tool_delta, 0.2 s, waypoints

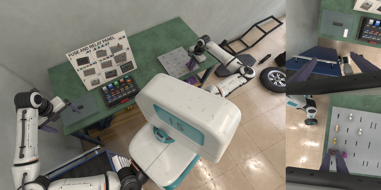R 314 949 680, -9 100 -4, -45 0 90, 17. L -420 706 205, 0 100 0, 70 0 71, 128. Base. Camera 1822, -5 90 43, 100 5 0

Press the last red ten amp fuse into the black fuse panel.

R500500500500500500483 L500500500 B500500500
